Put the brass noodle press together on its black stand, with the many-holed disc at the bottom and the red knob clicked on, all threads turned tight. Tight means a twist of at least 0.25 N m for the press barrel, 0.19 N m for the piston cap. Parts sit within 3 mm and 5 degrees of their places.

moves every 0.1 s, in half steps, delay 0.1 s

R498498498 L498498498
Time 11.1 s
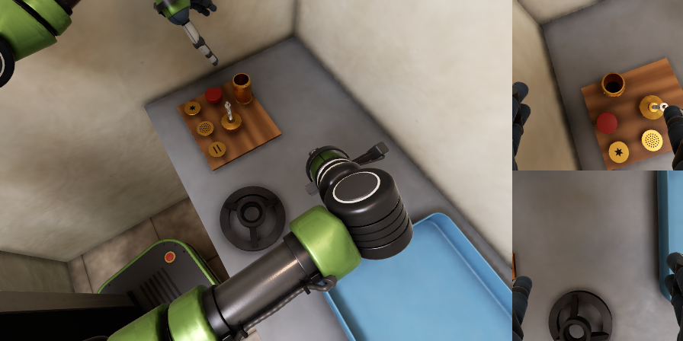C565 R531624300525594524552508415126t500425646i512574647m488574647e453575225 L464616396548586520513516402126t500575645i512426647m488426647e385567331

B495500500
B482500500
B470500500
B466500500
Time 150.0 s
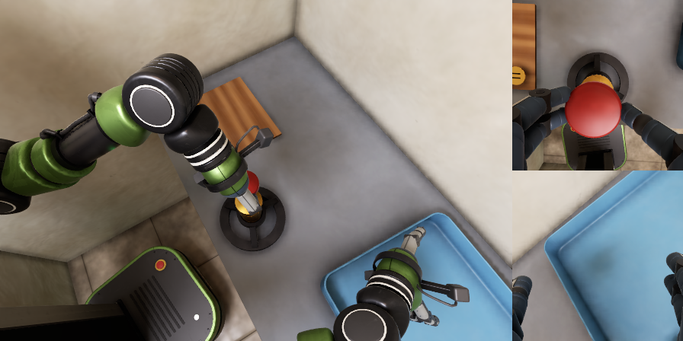C565 R567635261567574512495521402126t500425646i512574647m488574647e446601211 L488617297518597514548504413044t500528643i512467646m488467646e390595292

L498496502t500466485i500532490m500531491
L498500502t500488496i500511498m500511498
Lt500501500i500499500m500499500
L498496502t500502500i500498500m500498500
L498488502t500502500i500497500m500497500
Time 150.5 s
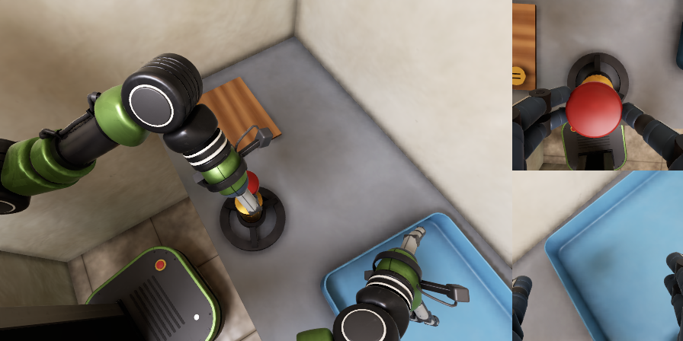C565 R567635261567574512495521402126t500425646i512574647m488574647e446601211 L488617298519597515548504413047t500530643i512467647m488466646e390595292

L496476501t500503500i500496500m500496500
L487460494t500513501i500490500m500490500
L472452486503500496500t500513501i500492500m500492500
L447460471508500485500t500509501m500495500
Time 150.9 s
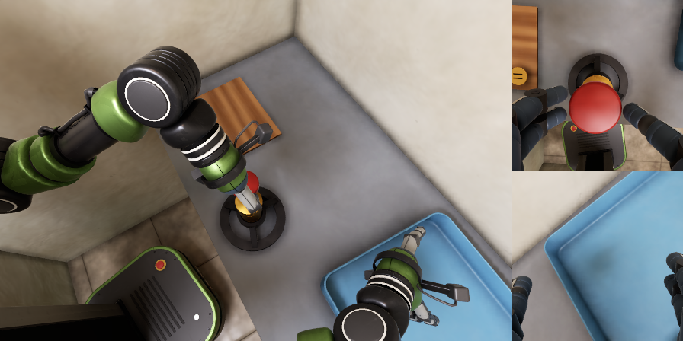C565 R567635261567574512495521402126t500425646i512574647m488574647e446601211 L488614298519597514548504412058t500536644i512461647m488461646e391594293

L423476458512500471500t500503501
L404492447517500460500t500501501
L398498446520500454500
L404500451520500458500
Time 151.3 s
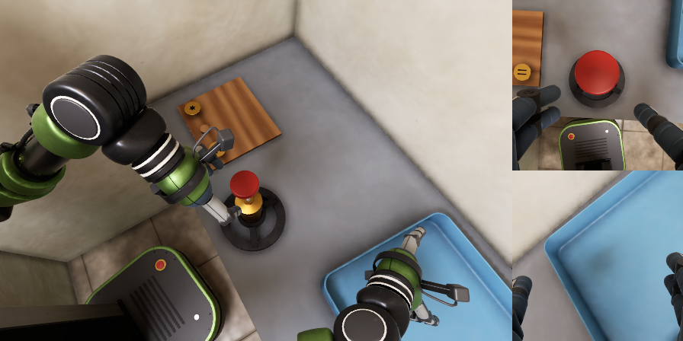C565 R567635261567574512495521402126t500425646i512574647m488574647e446601211 L477608291532593520549502413071t500545645i512456646m488456646e376600289

L417500459517500464500
L439500470511500475500
L460500479506502485500
L479500489
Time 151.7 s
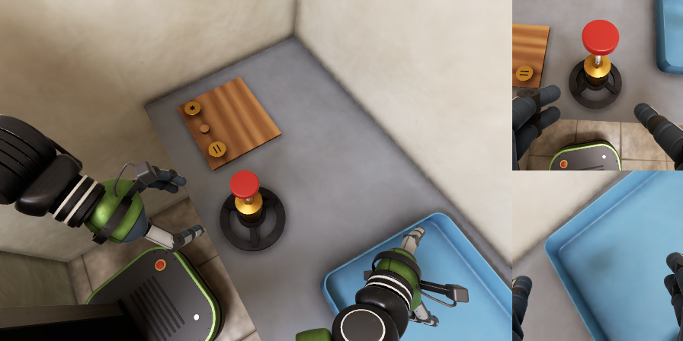C565 R567635261567574512495521402126t500425646i512574647m488574647e446600211 L463608284552580530549500413072t500545645i512456646m488456646e349603286

L491498495500500498500
hold
hold
L496500499
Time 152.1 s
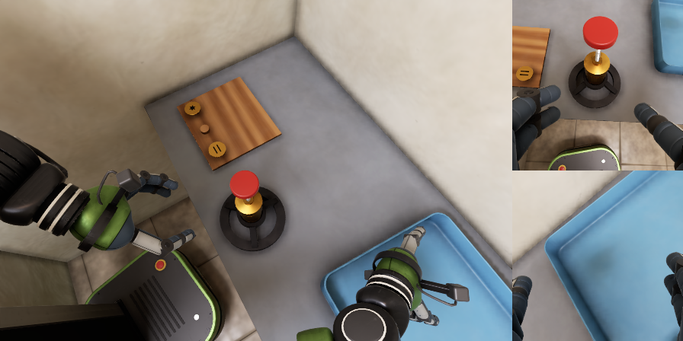C565 R567635261567574512495521402126t500425646i512574647m488574647e446600211 L461608283554579530549500413072t500545645i512456646m488456646e345603287

hold
hold
hold
hold
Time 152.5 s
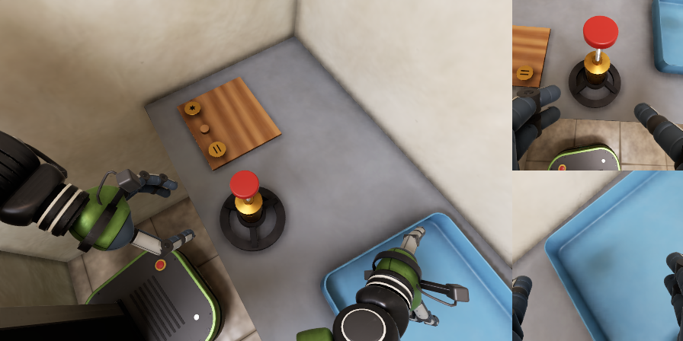C565 R567635261567574512495521402126t500425646i512574647m488574647e446600211 L460608283554579530549500413072t500545645i512456646m488456646e345603287

hold
hold
hold
hold
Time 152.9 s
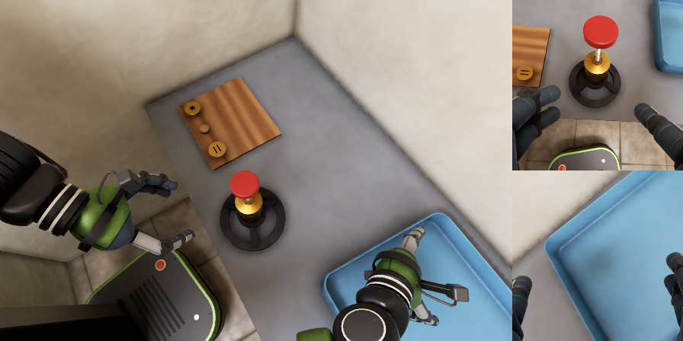C565 R567635261567574512495521402126t500425646i512574647m488574647e446600211 L460608283554579530549500413072t500545645i512456646m488456646e345603287

done
